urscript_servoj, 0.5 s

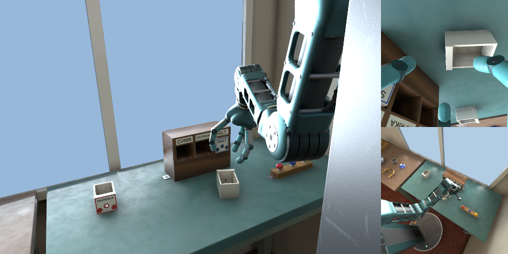R joints -3 11 103 -7 -82 -138, 492 55 112, 1 33 -95, -82 54 18, 83, tips 0 -50 152, 43 25 152, -43 25 152. Torso joints 783. Base. Camera -251 217 430, 95 -6 -30, -7 -100 -4
servoj([-0.0509, 0.1875, 1.8020, -0.1272, -1.4255, -2.4021])
rq_move(112)
set_thumb([0.000, -0.050, 0.152])
set_index([0.043, 0.025, 0.152])
set_middle([-0.043, 0.025, 0.152])
set_torso([0.783])
set_base([0.000, 0.000, 0.0000])

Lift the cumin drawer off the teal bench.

servoj([-0.2000, 0.1544, 1.7848, -0.1670, -1.2631, -2.8651])
set_index([0.043, 0.025, 0.153])
set_base([0.000, 0.000, 0.0002])
